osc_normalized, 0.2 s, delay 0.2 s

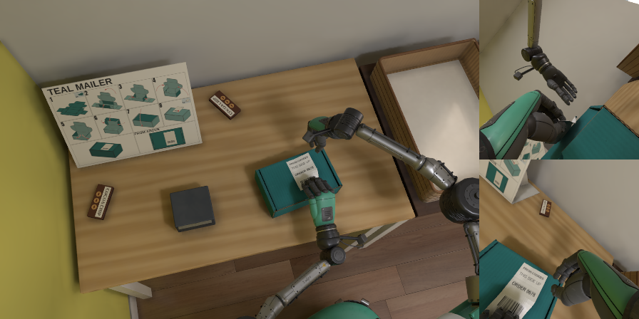R 667 -196 951, -27 11 -96, 95 -13 -28, 9, tips 15 35 124, 21 59 125, 4 59 125, -12 60 122, -27 62 109. L 578 -143 915, 85 -18 -50, -43 31 -85, 0, tips 15 -42 123, 20 -53 125, 4 -51 125, -13 -49 121, -28 -50 110. Base. Camera 336 254 2121, 32 -18 -93, -49 -87 0

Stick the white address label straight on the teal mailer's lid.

[-0.009, 0.043, -0.141, 0.000, 0.000, 0.000, 0.81, 0.000, 0.000, 0.000, 0.000, 0.000, 0.000, 0.000, 0.000, 0.000, 0.000, 0.000, 0.000, 0.000, 0.000, 0.000, 0.000, 0.000, 0.000, 0.000, 0.000, 0.000, 1.00, 0.000, 0.000, 0.000, 0.000, 0.000, 0.000, 0.000, 0.000, 0.000, 0.000, 0.000, 0.000, 0.000, 0.000, 0.000, 0.000, 0.000, 0.000]
